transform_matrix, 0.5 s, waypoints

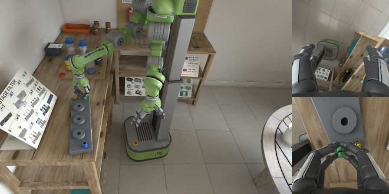R 535 131 89, 1 3 -100, 97 -26 0, 0, tips 18 -7 146, 18 6 146, -18 13 147, -18 -13 147. L 180 511 221, 0 0 -100, 98 20 0, 126, tips 18 74 147, 18 -74 147, -18 -74 147, -18 74 147. Base. Camera 394 1113 965, -22 -70 -68, -97 22 8
right matrix: 0.258 0.966 0.006 0.535 0.966 -0.258 0.029 0.131 0.030 -0.002 -1.000 0.089; gripper: 0.000; thumb: 0.018 -0.007 0.146; index: 0.018 0.006 0.146; middle: -0.018 0.013 0.147; ring: -0.018 -0.013 0.147
left matrix: -0.195 0.981 0.000 0.180 0.981 0.195 -0.004 0.511 -0.004 -0.001 -1.000 0.221; gripper: 0.126; thumb: 0.018 0.074 0.147; index: 0.018 -0.074 0.147; middle: -0.018 -0.074 0.147; ring: -0.018 0.074 0.147
base: 0.000 0.000 0.000

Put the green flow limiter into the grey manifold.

right matrix: 0.249 0.968 0.009 0.535 0.968 -0.249 0.036 0.130 0.037 0.000 -0.999 0.082; thumb: 0.018 -0.005 0.145; index: 0.018 0.004 0.144; middle: -0.018 0.008 0.145; ring: -0.018 -0.007 0.145
